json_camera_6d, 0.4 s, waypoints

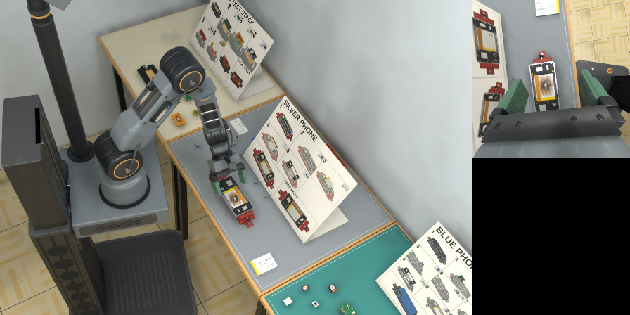R -19 92 1715, 25 92 32, -85 36 -39, 90. Base. Camera 1560, 6 -60 -80
{"arm": {"position": [-0.019, 0.092, 1.715], "rotation": [0.469, 0.173, -0.866, -0.848, 0.362, -0.387], "gripper": 0.090}, "base": [0.000, 0.000, 0.000]}

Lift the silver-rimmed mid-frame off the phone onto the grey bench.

{"arm": {"position": [-0.011, 0.104, 1.773], "rotation": [0.435, 0.188, -0.880, -0.862, 0.369, -0.348], "gripper": 0.091}, "base": [0.000, 0.000, 0.000]}
